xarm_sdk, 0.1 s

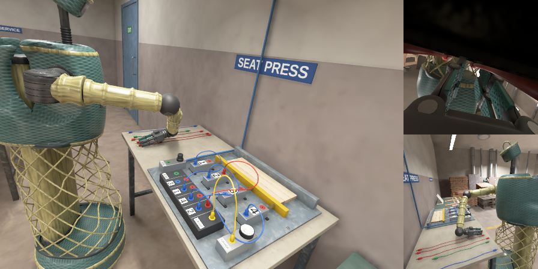R 366 194 29, -81 -52 -25, 54 -84 0, 28. Base. Camera 688 -1067 649, 6 92 -38, 99 -1 12
arm.set_servo_cartesian([366.1, 194.1, 28.8, 180.0, 75.4, 32.8])
arm.set_gripper_position(210)
base.move(0.0, 0.0, 0.0)

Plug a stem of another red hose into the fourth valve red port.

arm.set_servo_cartesian([365.3, 193.9, 27.4, 180.0, 75.3, 32.7])
arm.set_gripper_position(134)
